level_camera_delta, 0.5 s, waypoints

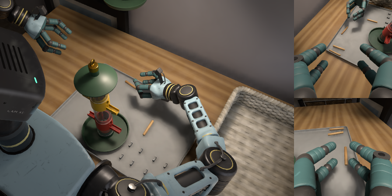R -10 885 718, -72 37 59, 64 1 77, 23, tips 18 -20 131, 19 19 131, -19 19 131, -19 -19 131. L -289 756 794, 78 62 -8, -10 0 -99, 60, tips 19 38 131, 19 -38 131, -19 -38 131, -19 38 131. Base. Camera 970, 1 81 59, 100 -1 0

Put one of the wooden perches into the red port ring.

R497507502501500501499t500500500i500499499m500501500r500500500 L500500499500500500501t500499500i500500500m500500500r500501501 B500500500
